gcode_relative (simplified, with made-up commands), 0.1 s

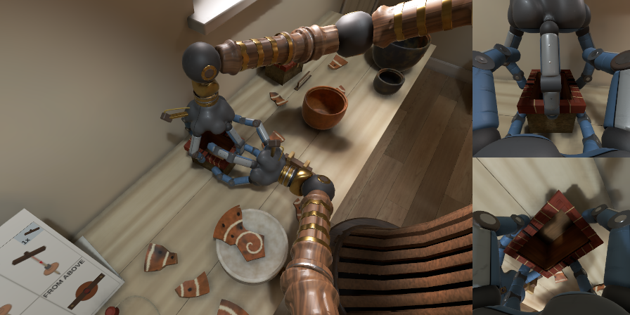R 755 -90 100, 0 0 -100, -25 -97 0, 110, tips 0 -62 178, 78 4 178, -1 67 179, -79 4 179. L 709 -81 117, 97 -26 0, -18 -68 71, 145, tips 0 82 179, 82 0 179, 0 -83 179, -83 0 179. Base. Camera 546 334 720, 17 -53 -83, -96 -29 -2

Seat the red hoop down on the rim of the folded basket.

T1 G91 G1 X0.0 Y0.0 Z0.0 A0.0 B0.0 C0.0 S94.6
T2 G91 G1 X-3.8 Y1.6 Z-0.1 A0.0 B0.0 C0.0 S166.1
T2 M100 (thumb) 0.0 3.7 0.0
T2 M100 (index) 3.7 0.0 0.0
T2 M100 (middle) 0.0 -6.1 0.0
T2 M100 (ring) -6.0 0.2 0.0
